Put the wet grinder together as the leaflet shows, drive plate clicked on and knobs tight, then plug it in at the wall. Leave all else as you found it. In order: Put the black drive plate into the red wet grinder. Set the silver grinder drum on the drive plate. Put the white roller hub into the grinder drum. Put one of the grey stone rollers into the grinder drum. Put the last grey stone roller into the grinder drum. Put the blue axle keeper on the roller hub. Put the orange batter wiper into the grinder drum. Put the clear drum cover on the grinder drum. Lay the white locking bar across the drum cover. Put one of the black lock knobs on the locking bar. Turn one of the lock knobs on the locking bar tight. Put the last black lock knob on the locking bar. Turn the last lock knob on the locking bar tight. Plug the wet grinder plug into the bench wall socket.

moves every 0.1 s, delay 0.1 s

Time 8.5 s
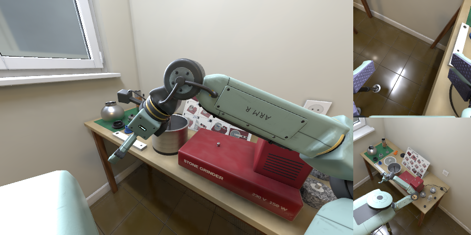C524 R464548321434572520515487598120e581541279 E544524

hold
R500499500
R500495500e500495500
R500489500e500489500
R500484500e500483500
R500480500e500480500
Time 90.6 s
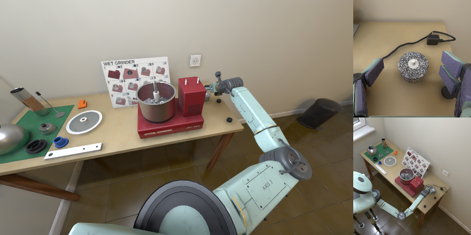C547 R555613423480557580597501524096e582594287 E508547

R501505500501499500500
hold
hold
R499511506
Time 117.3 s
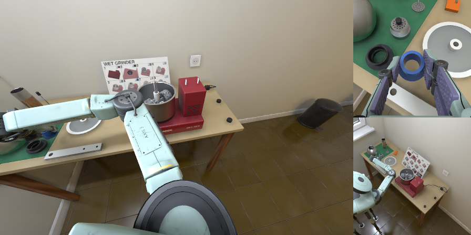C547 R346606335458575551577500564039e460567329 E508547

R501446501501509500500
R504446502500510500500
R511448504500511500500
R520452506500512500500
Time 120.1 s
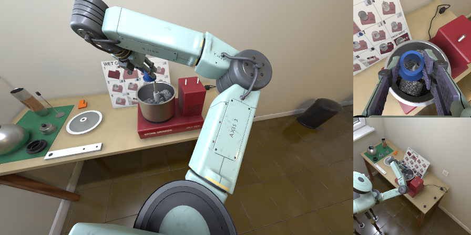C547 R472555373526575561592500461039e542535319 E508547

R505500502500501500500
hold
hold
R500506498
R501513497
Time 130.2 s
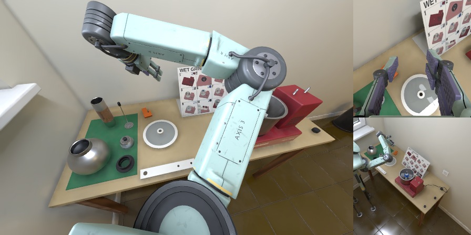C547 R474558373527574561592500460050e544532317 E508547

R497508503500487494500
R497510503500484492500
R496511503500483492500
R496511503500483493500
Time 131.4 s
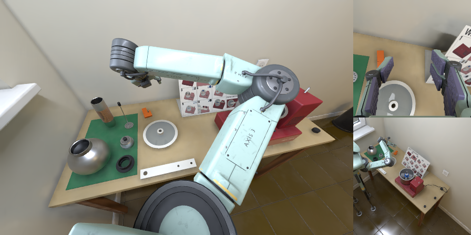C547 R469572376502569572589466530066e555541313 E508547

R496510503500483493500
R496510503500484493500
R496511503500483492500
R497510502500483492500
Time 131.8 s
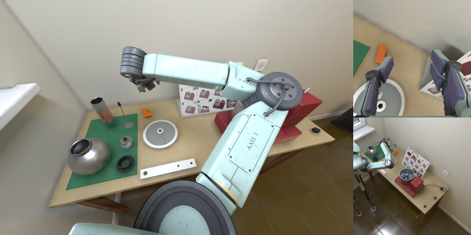C547 R467576377492569571574456551066e559545312 E508547

R497510502500483493500
R496511502500484493500
R496511502500484492500
R496510502500484492500
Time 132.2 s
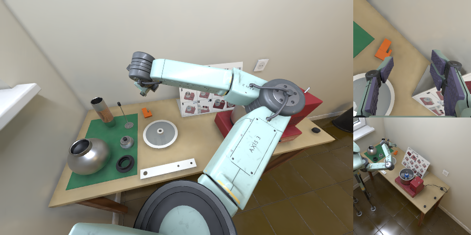C547 R466581378483571568554449567066e562549311 E508547

R496510503500483493500
R496511503500483493500
R497511502500484492500
R497510502500484492500
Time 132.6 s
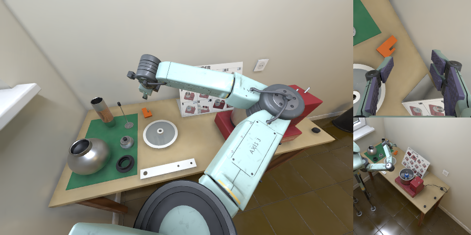C547 R464585379475573563532444577066e564552311 E508547

R496510502500484493500
R496511502500484493500
R496511502500483492500
R497510502500484492500
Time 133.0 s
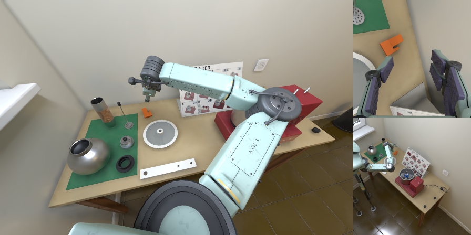C547 R462590380469577556502442581066e564555311 E508547

R497510502500484493500
R497510502500483492500
R496510502500484492500
R496511502500484492500
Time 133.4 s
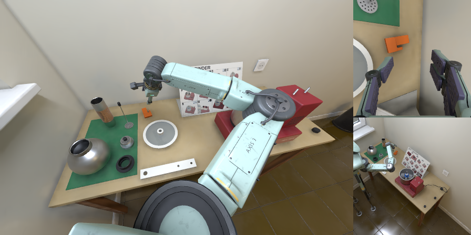C547 R461594381465580548478443579066e563556313 E508547

R497511502500483492500
R497511502500483492500
R496510502500484492500
R496510502500484493500
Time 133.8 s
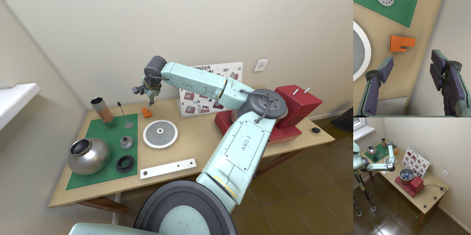C547 R459599382464585538450448569066e560559316 E508547

R497511502500483492500
R498511502500484492500
R497510502500484492500
R496510502500484492500
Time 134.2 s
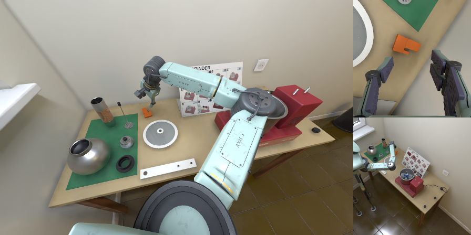C547 R458604383466589529428455553066e556560320 E508547

R497510502500485493500
R498506502500491496500
hold
R500500500
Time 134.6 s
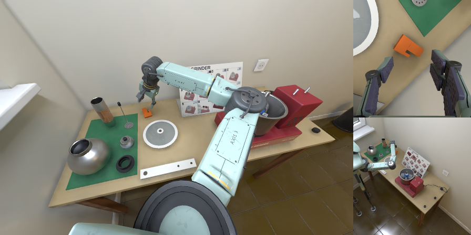C547 R457607384469592524418461542066e553561322 E508547

hold
R500501500500499499500
R499504501500493497500
R497508502500487494500
R497511502500484492500
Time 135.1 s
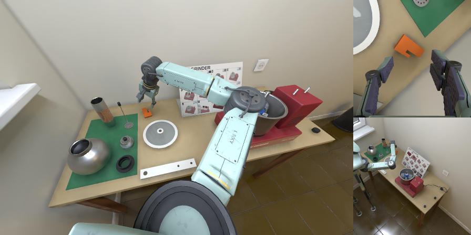C547 R457608384470593522414463536066e551561324 E508547

R497511502500483492500
R497510502500483492500
R496510502500483492500
R497511502501484492500
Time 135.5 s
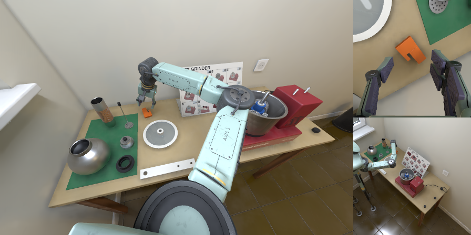C547 R455613385477596515404475513066e544562328 E508547

R498511503501484492500
R497510503500484492500
R497510503500484492500
R497511502500484492500
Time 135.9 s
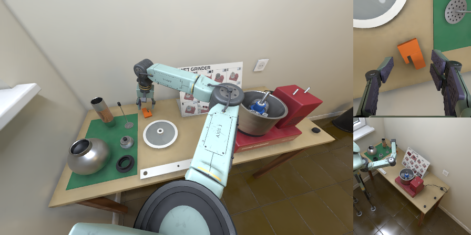C547 R454617386484598511402485491066e540562330 E508547

R497510502500483492500
R497510502500484492500
R498509502500485493500
R499505501500491496500
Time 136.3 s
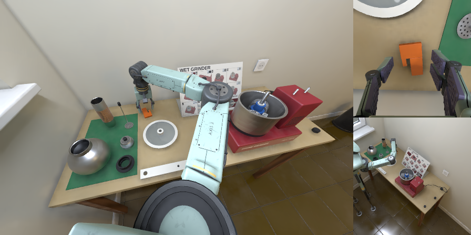C547 R453622387493599508406496467066e533562333 E508547

R500502501
hold
hold
R499510501
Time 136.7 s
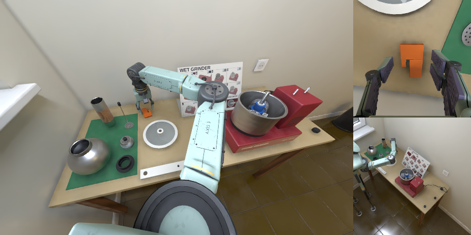C547 R453623387496600507409500460066e531562334 E508547

R499519501
R499522501
R500519501
R500515501
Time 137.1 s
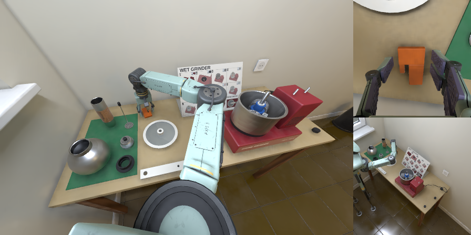C547 R452631388497600507409500460066e530566334 E508547

R500510501
R500505500
hold
hold
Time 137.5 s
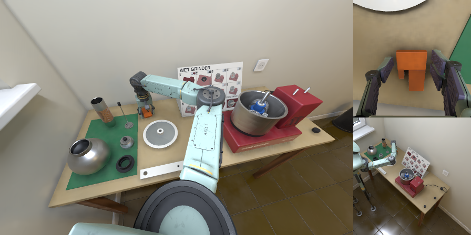C547 R452634388496600507408500460066e530568335 E508547

R500500500501500500471
hold
hold
hold
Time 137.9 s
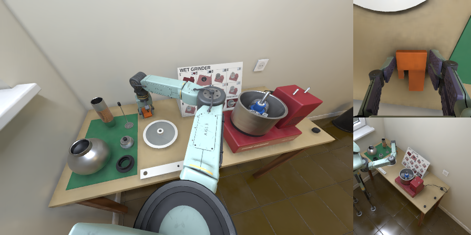C547 R452634388496600508408500460051e531568335 E508547

hold
hold
hold
hold
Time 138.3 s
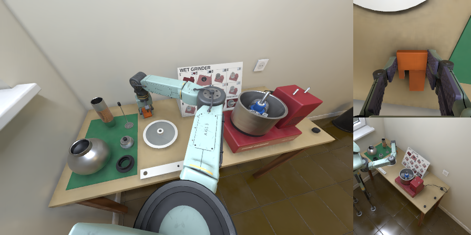C547 R452634388496600508408500460050e531568335 E508547

hold
hold
R500488500499500501500
R500476500499502502500
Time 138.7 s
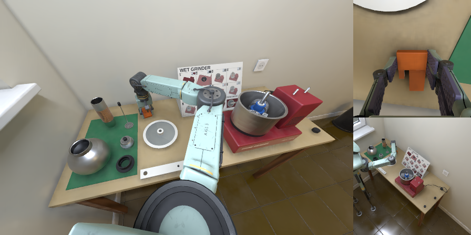C547 R452633388496600508409499460050e531567334 E508547

R500466500498506505500
R499461500496510509500
R499460500495513512500
R499460500495513513500
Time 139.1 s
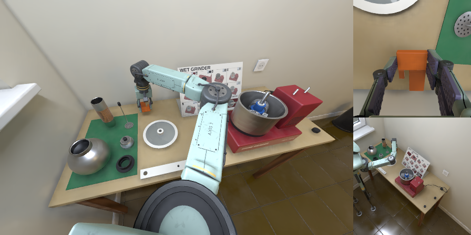C547 R452617388485599504405486473050e534563333 E508547

R499459500495513513500
R499460500495513512500
R500462500495513512500
R501464499495513512500
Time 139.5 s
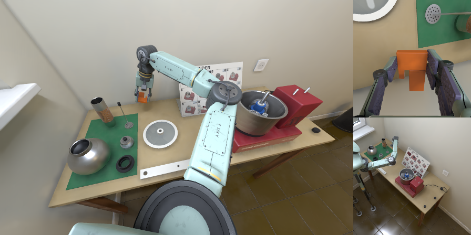C547 R452599388467594502406467494050e540560330 E508547

R504465498495513513500
R507467497495513513500
R509472495496513512500
R512476494496513512500
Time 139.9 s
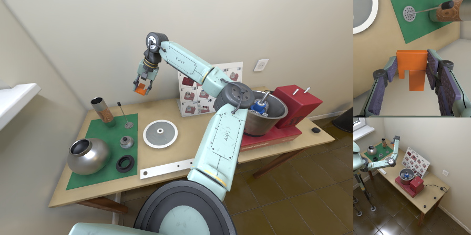C547 R454586387452588504413452512050e545559327 E508547

R515477493495513513500
R518480492495513513500
R520483491495513512500
R522484490495513512500
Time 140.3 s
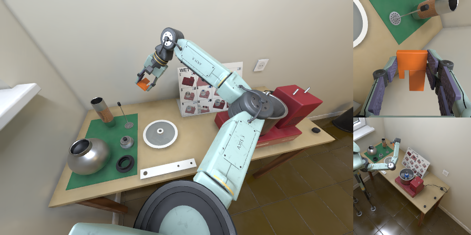C547 R461577383438578510428439532050e557562320 E508547

R524486489495512512500
R526489488495513513500
R527491487495513513500
R528493487495512512500
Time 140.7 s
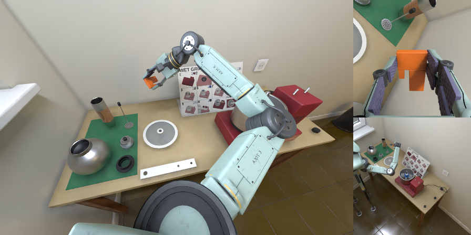C547 R473571378426565519452429551050e573570305 E508547

R531494486495513512500
R532495485495513512500
R533496485495512512500
R534498485495512512500
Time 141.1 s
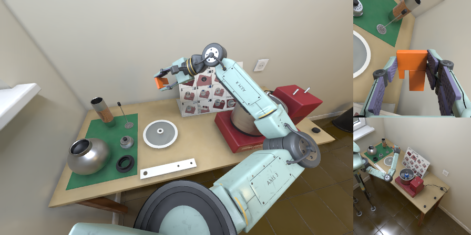C547 R487568371420552531476427564050e583579289 E508547

R535500484495513513500
R535501484495513513500
R533502486495512512500
R532504486495512511500
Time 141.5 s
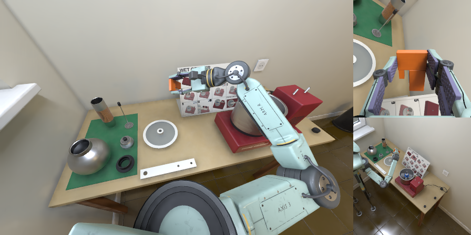C547 R502568364419539544505430571050e589591269 E508547

R531505486496513512500
R530506487496513512500
R528508488495512512500
R527510489495513512500e495519459
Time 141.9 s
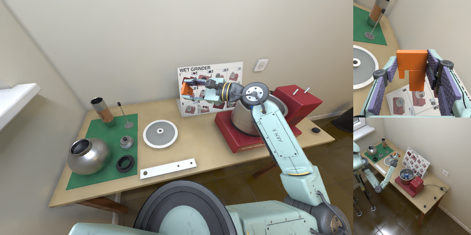C547 R514571359422529556528436572050e589600255 E508547

R524512489495513512500e492519460
R523514490495513512500
R520517492495513511500
R518520493495512511500
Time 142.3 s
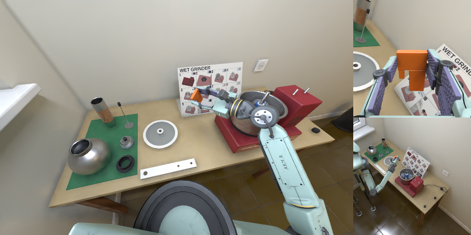C547 R525578354432519571556451567050e584612234 E508547

R515523494495513512500
R513527495495513512500
R509531496495513512500
R506535498495513512500
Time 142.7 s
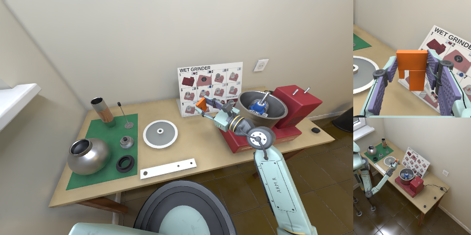C547 R531590352444512582576468557050e575621221 E508547

R503537500495513512500
R501536500495512511500
R500521499497507506500
R500507499
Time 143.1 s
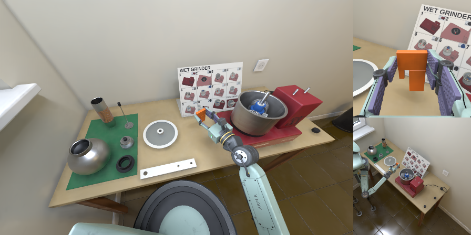C547 R532603352456509589588483545050e567627212 E508547

R500501500499500500500
hold
hold
Re504495498
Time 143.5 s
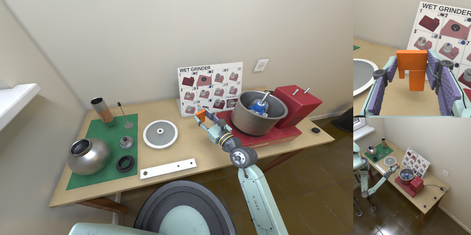C547 R532603352456509589588484545050e567626212 E508547

Re511483496
Re516472494
Re517467494
Re515468496
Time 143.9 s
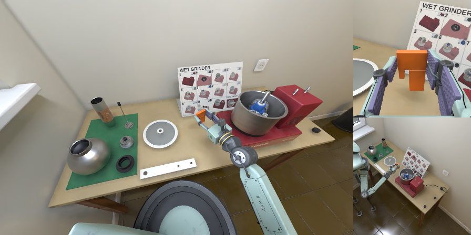C547 R532603352456510589588484545050e573615209 E508547

Re514468497
Re511472498
Re509476499
Re508478500
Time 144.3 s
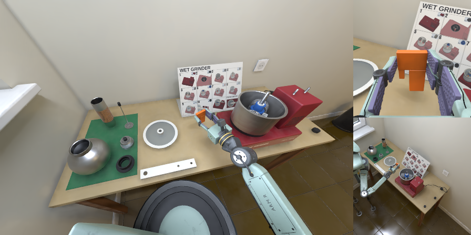C547 R532603352456509589588484545050e577605209 E508547

R500501500e507480501
R500512500499504504500e507477500
R500528501497510509500e510470504
R501534500496512510500
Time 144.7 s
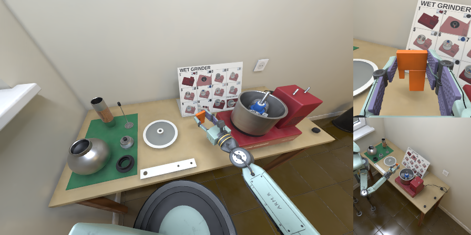C547 R532607352460509591591488541050e581595209 E508547

R501528499497509508500
R501521499497506505500
R500514500
R500510500499501501500
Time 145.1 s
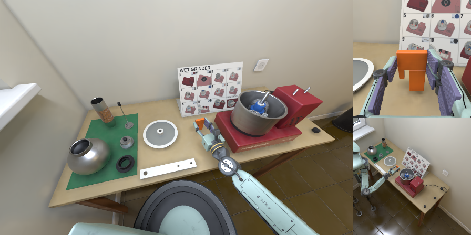C547 R532619352470509595596500530050e584588213 E508547

R500509500
R500506500
hold
hold
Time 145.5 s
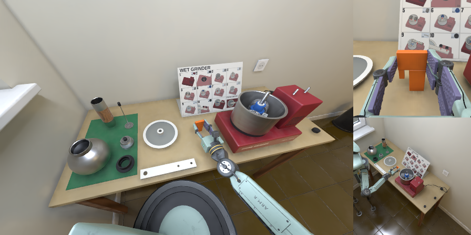C547 R532621352471509595596501529050e584591213 E508547

R500500500500500500512
hold
hold
hold
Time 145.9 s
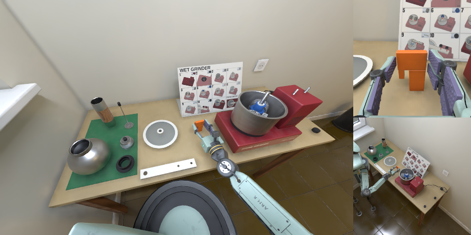C547 R532621352471509595596500529062e583591213 E508547

hold
hold
Re499503498
R501500500e495512494
Re491521491
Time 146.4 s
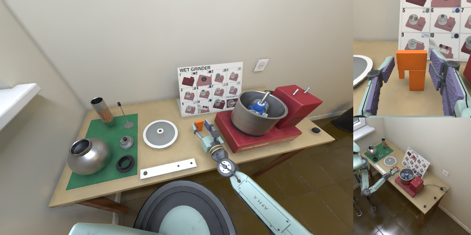C547 R532621352471509595596500529062e583593212 E508547

Re491520491
Re492517494
Re493514495
Re494511496
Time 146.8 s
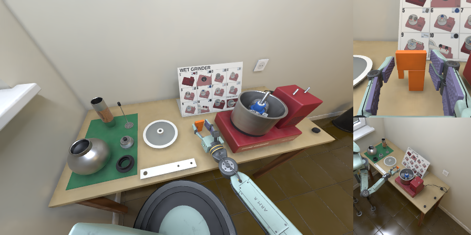C547 R532621352471509595596500529062e579601209 E508547

Re495509497
Re496508498
Re497506498
Re496507498
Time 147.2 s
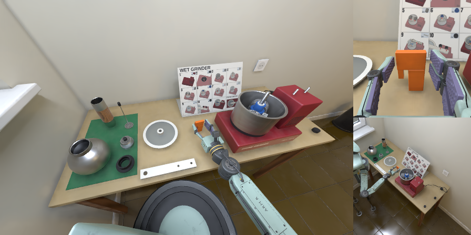C547 R532621352471509595596501529062e577604208 E508547

Re496507498
Re496507499
Re497505499
Re497505499
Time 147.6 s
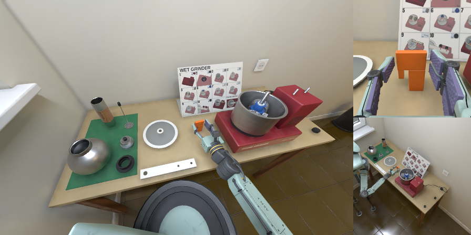C547 R532621352471509595596501529062e576607207 E508547

Re496507499
Re495508499
Re496506499
R500497501495500498500e504494503
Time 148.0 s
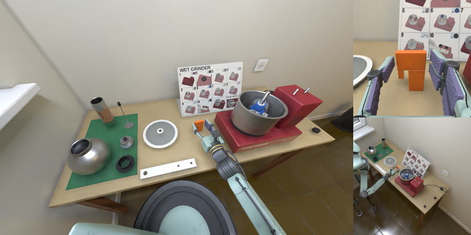C547 R532621352471509595596501529062e574609206 E508547

R500492501487500496500
R499489501483499495500
R499488501482500494500e527442523
R499487502482500494500e523437525
